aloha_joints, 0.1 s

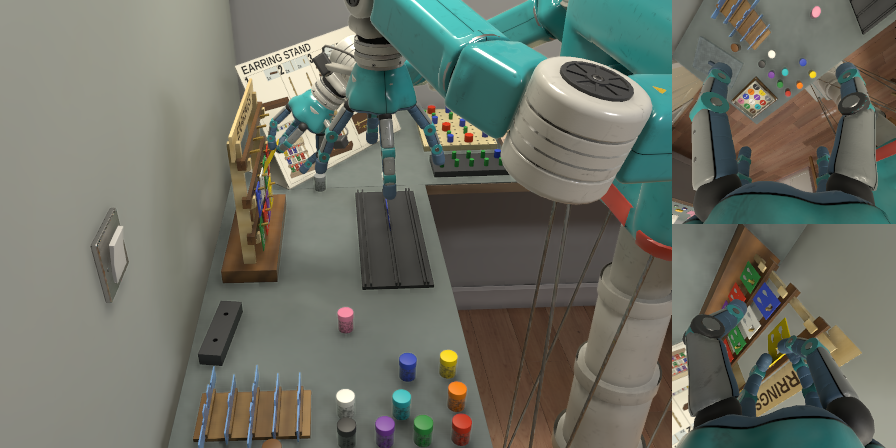R joints 41 40 -34 102 26 -83 55, 589 -267 266, 66 -7 -75, 74 -15 66, 56, tips 0 -58 123, 0 0 119, 0 12 123, -30 0 123. L joints 91 42 -62 92 -81 102 -19, 457 120 428, 0 0 -100, 1 -100 0, 126, tips 0 73 123, 73 0 123, 0 -73 123, -73 0 123. Torso joints 590. Base. Camera 559 861 812, -5 -84 -54, -100 8 -3
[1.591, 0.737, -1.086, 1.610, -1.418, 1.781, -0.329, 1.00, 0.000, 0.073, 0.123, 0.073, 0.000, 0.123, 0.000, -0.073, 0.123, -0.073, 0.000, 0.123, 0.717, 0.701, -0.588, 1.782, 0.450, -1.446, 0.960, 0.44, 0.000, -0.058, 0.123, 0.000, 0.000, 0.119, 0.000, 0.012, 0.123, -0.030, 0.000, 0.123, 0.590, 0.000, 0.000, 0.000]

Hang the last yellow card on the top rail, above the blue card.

[1.591, 0.737, -1.086, 1.611, -1.417, 1.782, -0.328, 1.00, 0.000, 0.073, 0.123, 0.073, 0.000, 0.123, 0.000, -0.073, 0.123, -0.073, 0.000, 0.123, 0.732, 0.688, -0.591, 1.728, 0.448, -1.412, 0.942, 0.33, 0.000, -0.057, 0.123, 0.001, 0.000, 0.119, 0.000, 0.007, 0.121, -0.030, 0.000, 0.123, 0.590, 0.000, 0.000, 0.000]
